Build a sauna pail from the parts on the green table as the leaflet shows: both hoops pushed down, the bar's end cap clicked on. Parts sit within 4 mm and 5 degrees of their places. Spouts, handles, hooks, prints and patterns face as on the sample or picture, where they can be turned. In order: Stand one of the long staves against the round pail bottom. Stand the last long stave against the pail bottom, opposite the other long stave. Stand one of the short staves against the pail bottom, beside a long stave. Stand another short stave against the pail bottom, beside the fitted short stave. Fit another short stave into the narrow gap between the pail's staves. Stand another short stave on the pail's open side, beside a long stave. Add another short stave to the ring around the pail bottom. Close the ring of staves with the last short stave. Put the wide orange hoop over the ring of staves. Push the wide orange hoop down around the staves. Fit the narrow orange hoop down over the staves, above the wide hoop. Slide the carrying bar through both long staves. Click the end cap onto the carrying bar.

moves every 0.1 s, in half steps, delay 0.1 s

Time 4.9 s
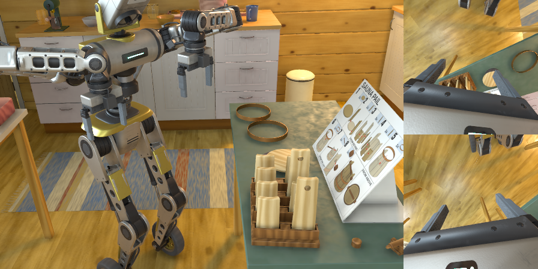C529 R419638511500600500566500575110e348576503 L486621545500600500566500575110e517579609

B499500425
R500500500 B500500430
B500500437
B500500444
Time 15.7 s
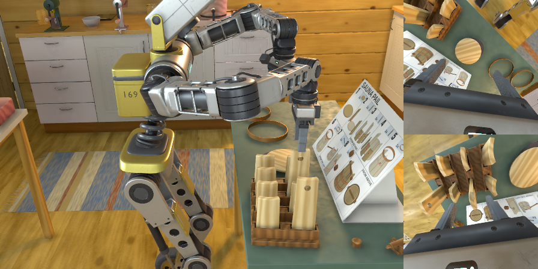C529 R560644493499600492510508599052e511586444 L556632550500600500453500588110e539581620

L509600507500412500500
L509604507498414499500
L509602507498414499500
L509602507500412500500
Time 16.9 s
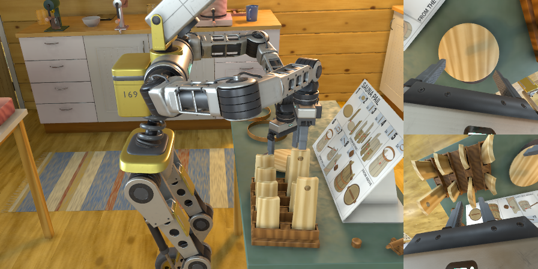C529 R560645493499600492510508599036e512586444 L561686553500600500419500441110e543605618

hold
hold
hold
R500510500 L498508499
R501522498502500501500 L498516499
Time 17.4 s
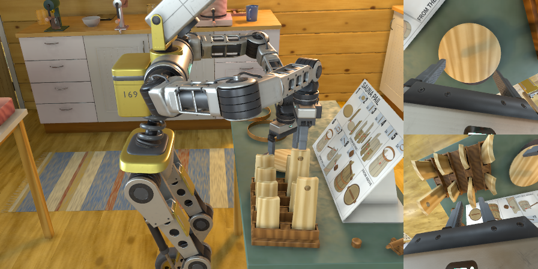C529 R561645493500600492510508599036e512586444 L561687554500600500419500441110e543606618

R501540498 L499522502
R501550496 L499522502
R499544498 L500520500
R501530498 L500516500
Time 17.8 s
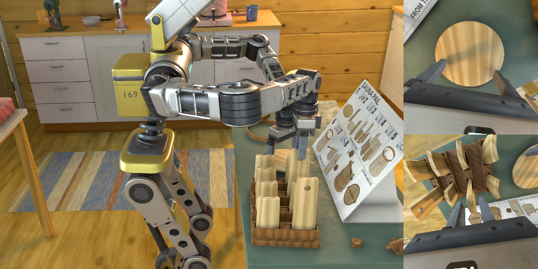C529 R561653493499600493510507599036e512590444 L561692554500600500419500441110e543608618

R501514498 L499508502498510499500
R500504500500500500464 L496508505500522500500
L491508510500544500500
R502498501 L487508515500564500500
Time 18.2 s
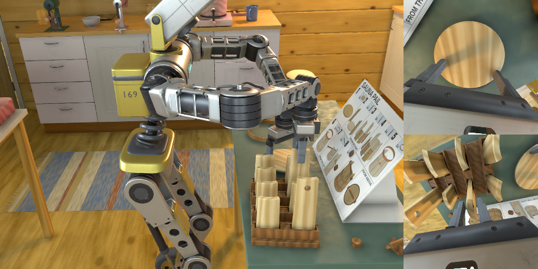C529 R560656493499600493510507599027e513591444 L561692554500600500415500447110e543609618

R502488501e498486501 L488508520500576500500
R502474501 L486508519500582500500
R500452500 L487508517500580500500
R502438501 L487508515500574500500
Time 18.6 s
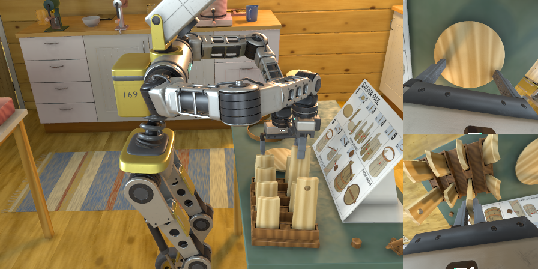C529 R560652493499600493510507599012e512589444 L558692558500600500400500503110e543608621

R500446500 L490508512500554500500
R500464500 L493506509500536500500
R500482500 L498500506500518500500
L499490502e502484501
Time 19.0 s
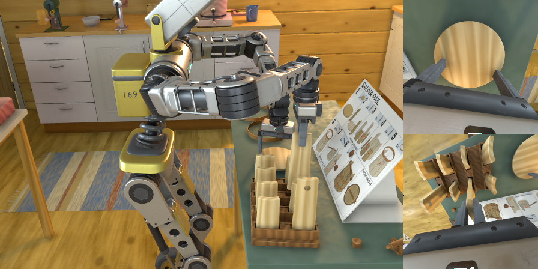C529 R560642493499600493510507599012e511586444 L556692560500600500407500536110e542608624

Re501498502 L500474500e499476502
L500460500
L500464500
L500478500
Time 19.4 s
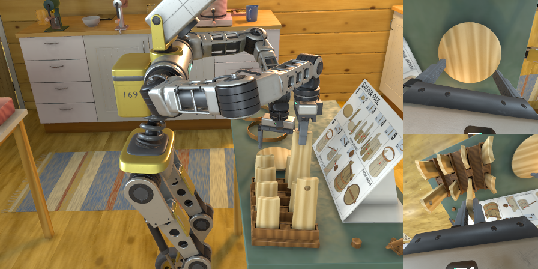C529 R560642493499600493510507599012e511585444 L556687560500600499407500537110e542604624

hold
hold
hold
R502488501500510500500 L500494508500494500500
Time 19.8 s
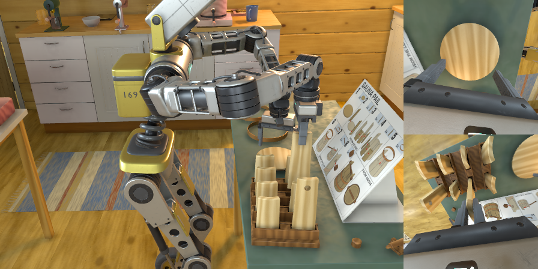C529 R560642493499600493510507599012e511585444 L556685560500600499407500537110e542602625

R502472501501522498500 L499488518498486499500
R500448506501544496500 L498486537494470500500
R499430512501564496500 L496490551489452503500
R499426527503578497500 L495494567486436504500
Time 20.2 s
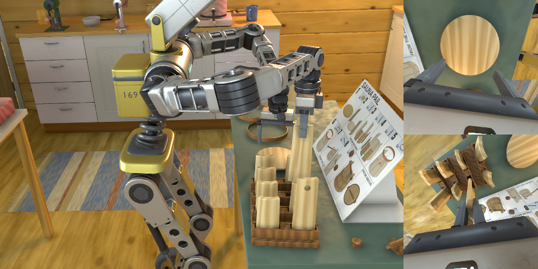C529 R561634493499600494533506594012e511583445 L556683565500600496402501522110e541601630

R499434541503584497500e505456526 L496496580486428506500
R496448557503588497500 L497498591485424508500
R496464572503588497500 L495500596484422512500
R496484588503586497500 L495500598485424515500
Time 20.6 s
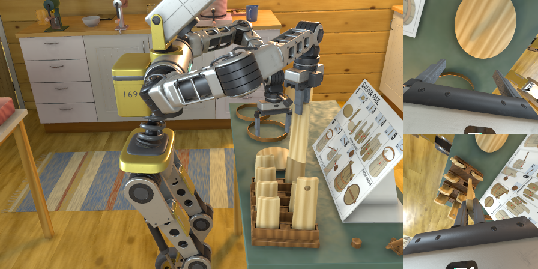C529 R560622503499600497582503558012e512574450 L556682582500599485405495469110e531601650

R495498598503586497500e527468560 L495498598485424516500
R493510604505586497500e527470566 L495496596484424518500
R494518607504584499500e528478570 L497496597486426521500
R497524605504584499500e528482577 L498496593485428523500
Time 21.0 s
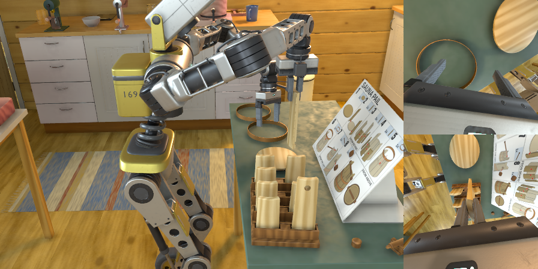C529 R559621521500600499600501507012e518568463 L555681601499597475432481429110e514603668

R497530603504584501500e525484580 L498494587485428523500
R498534601504586501500 L497494574487434523500
R499538599504586501500 L498496560490444522500
R499542598504586501500 L500500544494468515500
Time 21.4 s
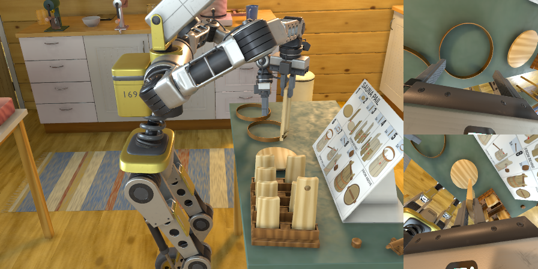C529 R559627544499600502585502448012e524565480 L554680619499593464481464409110e499604677

R500546596504586501500 L499500531498488506500
R499546589506586502500 L500500515
R500548581505586504500
R499548568505574504500e501512571 L500500500
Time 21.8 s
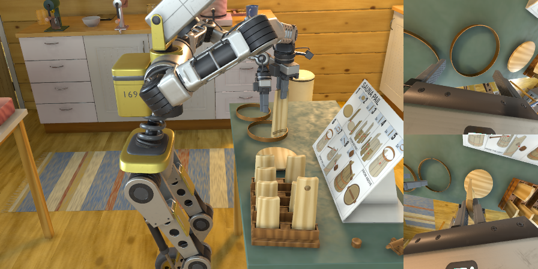C529 R559638566500600506531505405012e527566498 L554680626499592461497461408110e495605679

R499548556503558503500
R498552537502534501500
R496560522
R496564505
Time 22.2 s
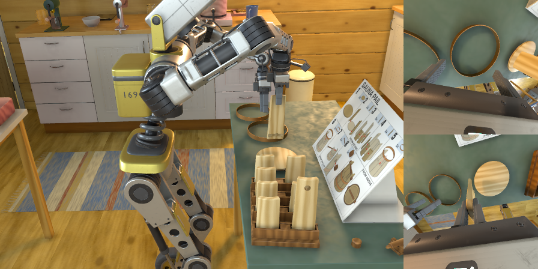C529 R558649576501600507496507400012e528570511 L554680626499592461497461408110e494605679

R495558495
R496542493
R497524495
R499510498
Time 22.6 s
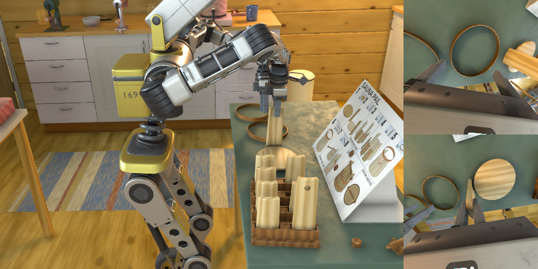C529 R558660576501600507496507400012e530575512 L554680626499592461497461408110e494605679

hold
hold
R500502494
R499502487
R501500484498502501500
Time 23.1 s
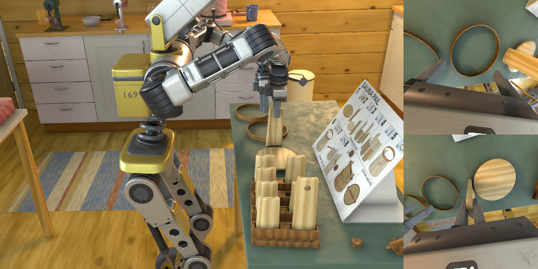C529 R557660576501600508496508400012e530575512 L554680626499592461497461408110e495605679

R500500485
R501500488
R501500490
R500500494500500500500
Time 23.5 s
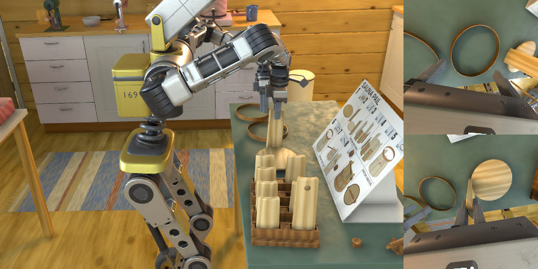C529 R557660573501600507495507400012e530574510 L554680626499592461497461408110e495605679

hold
hold
R500500500500500500510
R500500500500500500509
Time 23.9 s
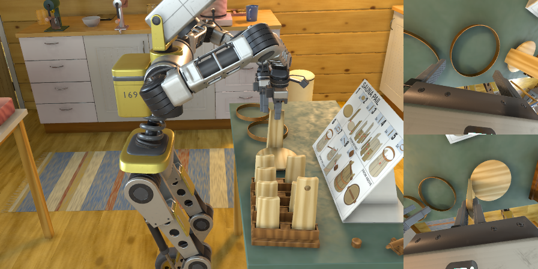C529 R557660572501600507495507400012e530574509 L554680626499592461497461408110e495605679

hold
hold
R500498500500500500511
R500488500
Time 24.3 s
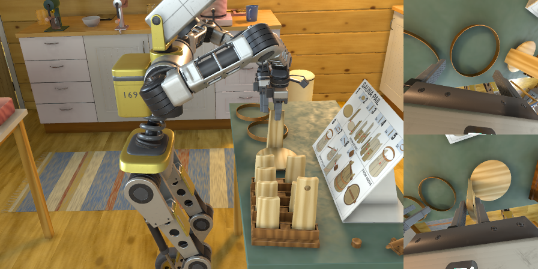C529 R557660572501600507495507400021e530574509 L554680626499592461497461408110e494605679

R501472498
R499446498
R499428489498500499500
R499434458
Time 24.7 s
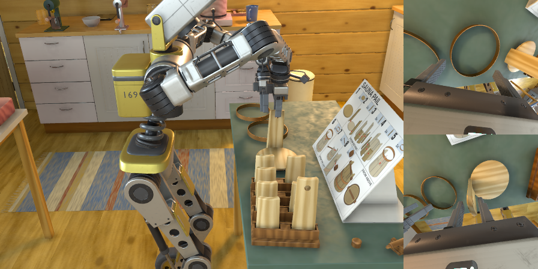C529 R557654572501600507495507400032e529571508 L554680626499592461497461408110e494605679

R501454425496502501504
R501472402496502501500
R501484396496502501500
R502492392495502503500e479480421
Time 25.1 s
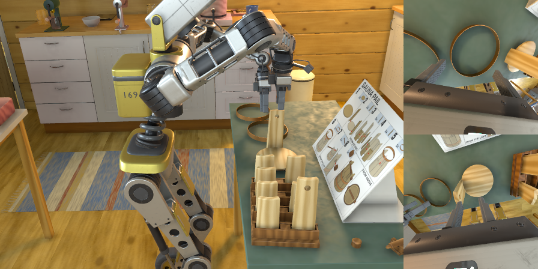C529 R557644561501600505494505400036e525564496 L554680626499592461497461408110e495605679

R502494392495502503500
R500494392494500500500
R500496392494500500500
R502498392496502501500e472510417
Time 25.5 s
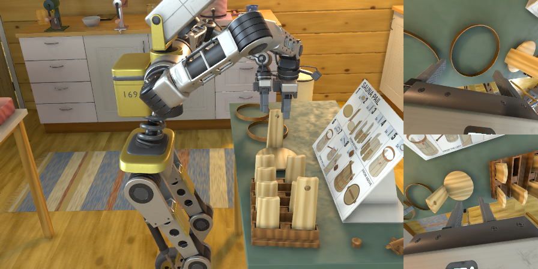C529 R557642535500600502493502400036e520560478 L554680626499592461497461408110e495605679

R502500392496502501500e473526411
R502500392496502501500e472538409
R502502392496502501500e467538418
R504504393496502501500e464542423
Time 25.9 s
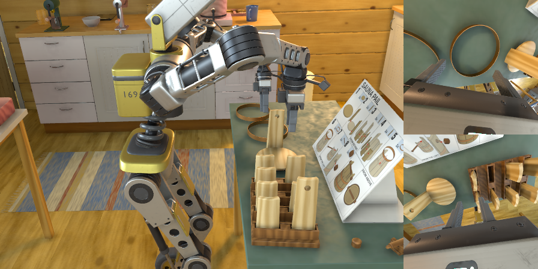C529 R557642515500600499492499400036e514565460 L554680626499592461497461408110e495605679

R504504393494502500500e462542431
R504504393e459546434
R502504392496500501500e454540441
R502506392496502501500e457542448
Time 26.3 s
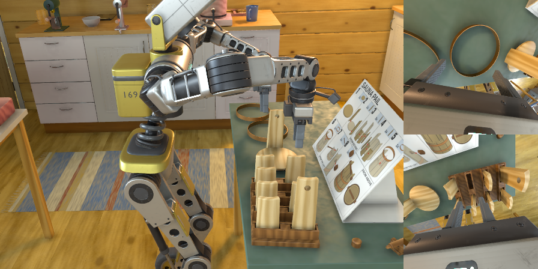C529 R558642492500600496491496400036e505574444 L554680626499592461497461408110e495605679

R499508396494502500500e457542454
R499508402
R498506412
R497506437
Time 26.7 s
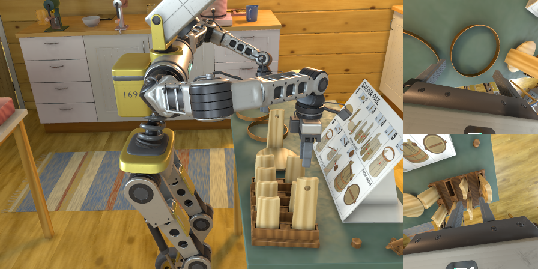C529 R558644467500600494490493401036e496583434 L554680626499592461497461408110e495605679

R498504462
R501502484
hold
R500500500
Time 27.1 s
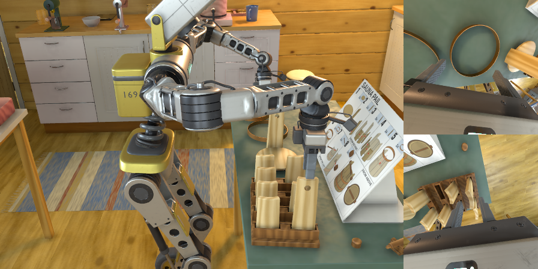C529 R557645458500600493490493401036e492585432 L554680626499592461497461408110e495605679

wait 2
R500510500
R498522499
R499540498
R499548498e502526494
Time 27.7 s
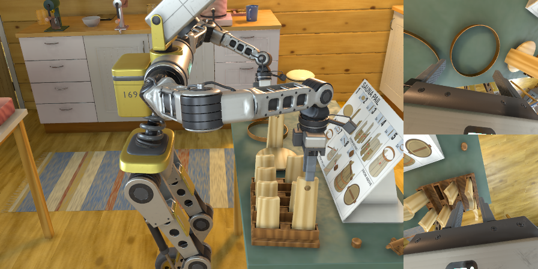C529 R557646457499600493490493401036e492586431 L554680626499592461497461408110e495605679

R499544498
R501530498
R501514498
hold
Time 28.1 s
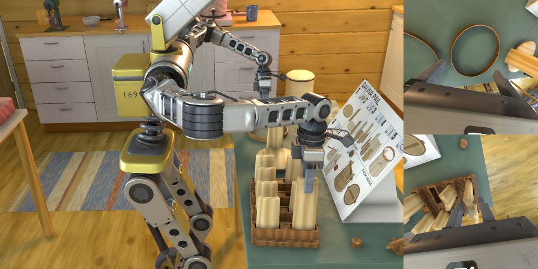C529 R557655457499600493490493401036e492590431 L554680626499592461497461408110e495605679

hold
R500500500500500500464
hold
hold
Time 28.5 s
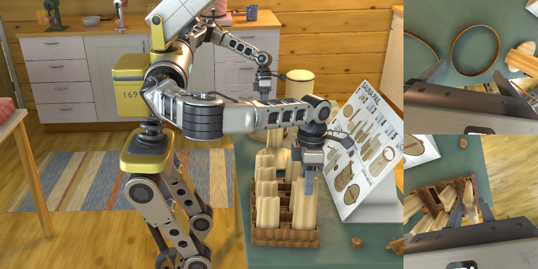C529 R557656457499600493490493401036e492590431 L554680626499592461497461408110e495605679

hold
R500498500
R500488500
R500472500
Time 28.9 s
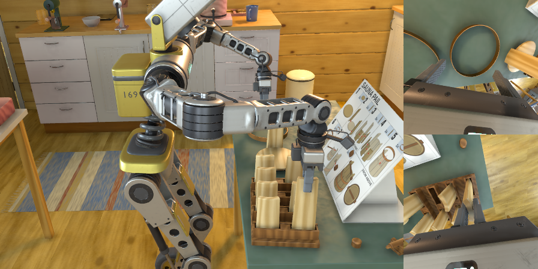C529 R557656457499600493490493401013e492590431 L554680626499592461497461408110e495605679

R500446500
R499424502
R497408512
R495404526500498500500
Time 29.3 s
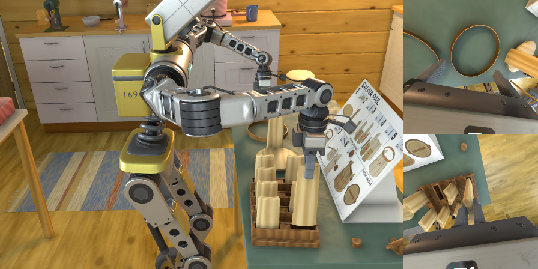C529 R557643457500600493490493401013e491588431 L554680626499592461497461408110e495605679

R487412546e504462514
R482422563500498500500e511458520
R479430575e516458523
R479434581500498500500e519458526
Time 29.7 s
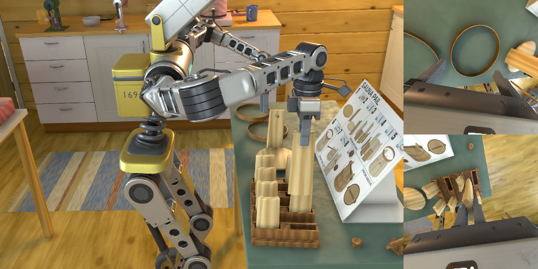C529 R554625468500600493491493401013e492580433 L554680626499592461497461408110e495605679

R483442587500496500500e526456534
R490450593
R501464598501498502500
R513480601502498501500
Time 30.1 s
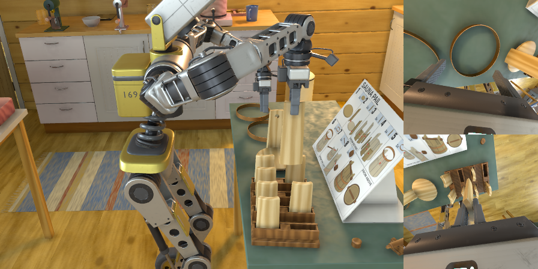C529 R551613487500600493493493400013e498571441 L554680626499592461497461408110e495605679

R523500600500498500500
R530516598500498500500e555480570
R532536592500498500500e552490567
R528548583501496498500e548502559
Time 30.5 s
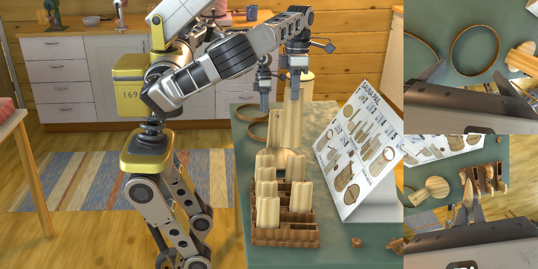C529 R555613505499600493495493400013e509565454 L554680626499592461497461408110e495605679

R519554566e541512545
R510556553e532514534
R502558542502500501500e526516526
R500560537
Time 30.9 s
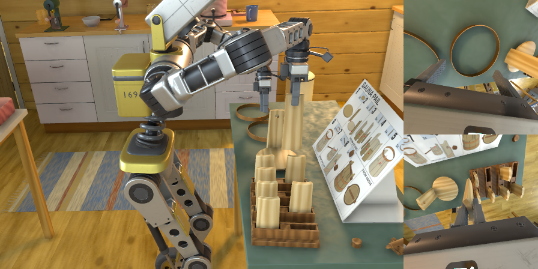C529 R560626521500600493496493400013e518567465 L554680626499592461497461408110e495605679

R495562532
R492564527
R493564525
R491564524
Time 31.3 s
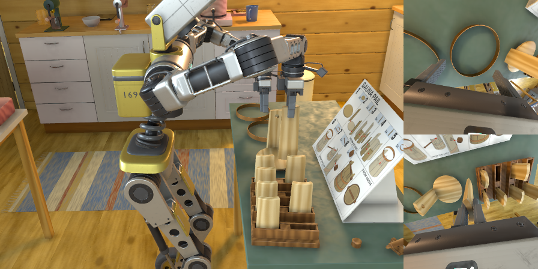C529 R559639528500600493496493400013e523571469 L554680626499592461497461408110e495605679

R491566524
R491566524
R491560524
R492554521
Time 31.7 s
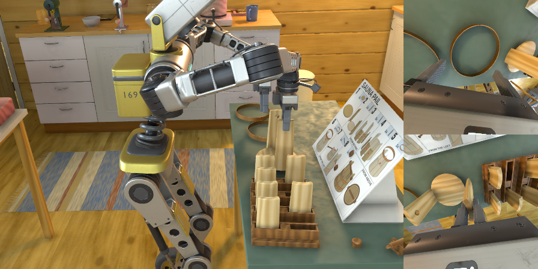C529 R557652533500600493496493400013e528577474 L554680626499592461497461408110e495605679

R494540513
R498524506
R499510502
hold
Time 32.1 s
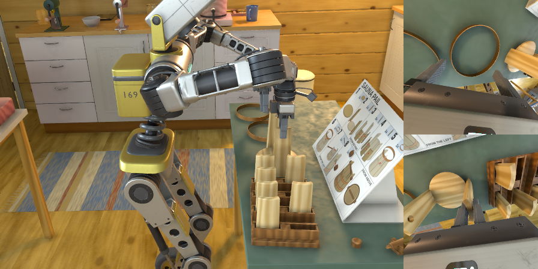C529 R556660536500600493496493400013e531581477 L554680626499592461497461408110e495605679

hold
hold
R500502506
R500500515500502500500
R499500518
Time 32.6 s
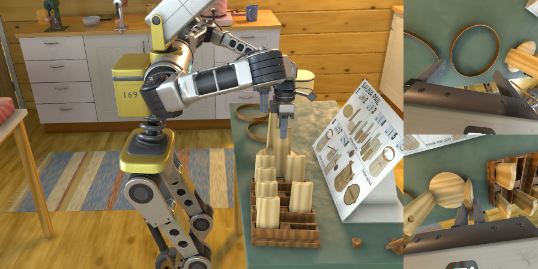C529 R556660536500600493496493400013e531581477 L554680626499592461497461408110e495605679

R498500514e502496513
R500500506e500494508
hold
hold
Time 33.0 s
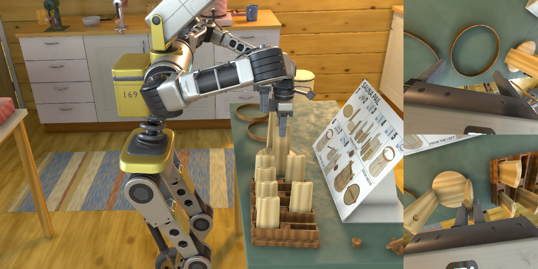C529 R556660539500600493495493400013e531580480 L554680626499592461497461408110e495605679

hold
R500500500500500500510
R500500500500500500509
hold
hold
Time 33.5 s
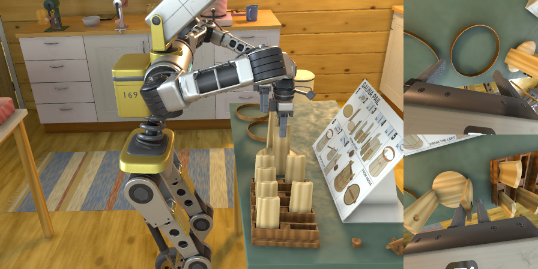C529 R556660539500600493496493400023e531580480 L554680626499592461497461408110e494605679

hold
hold
R500494500500500500511
R499482502
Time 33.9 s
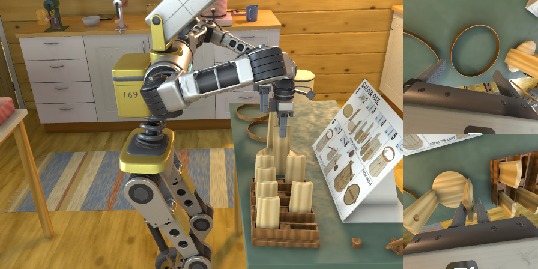C529 R556660539500600493496493400022e531580480 L554680626499592461497461408110e494605679

R499460502
R500438500
R505436476500504500503
R510460436500506500500
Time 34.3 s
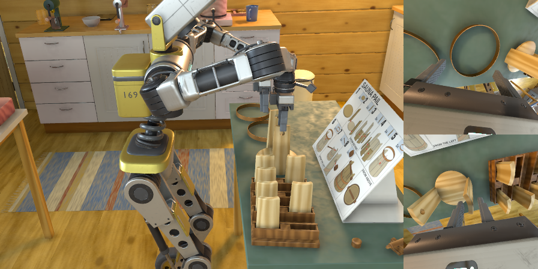C529 R556653539500600493496493400033e530577479 L554680626499592461497461408110e494605679

R519494412500506500500
R526526408500506500500
R528546418
R519554426
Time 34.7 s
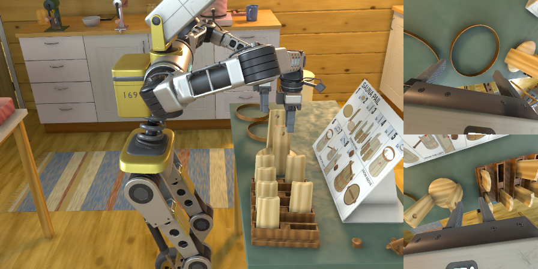C529 R559650524500600493491493401036e525576467 L554680626499592461497461408110e494605679

R510548443
R505534462
R502518480
hold
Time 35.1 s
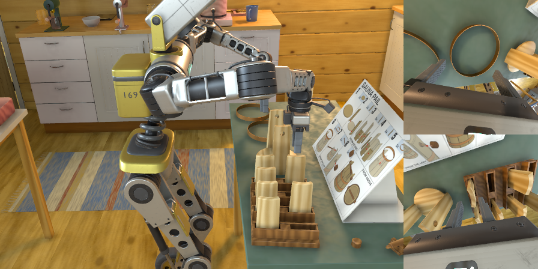C529 R562659512500600493491493401036e523582459 L554680626499592461497461408110e494605679

hold
hold
R500508500e503496505
R501516498500502500500
